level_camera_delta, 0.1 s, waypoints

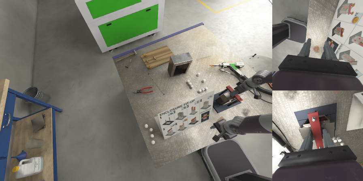R 631 855 352, -2 100 1, -93 -2 -37, 36. L 397 802 80, 2 100 -1, -39 2 92, 44. Base. Camera 1014, -11 89 44, 99 13 0

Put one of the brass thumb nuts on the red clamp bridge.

R522457495500500500508 L507499502500454500500
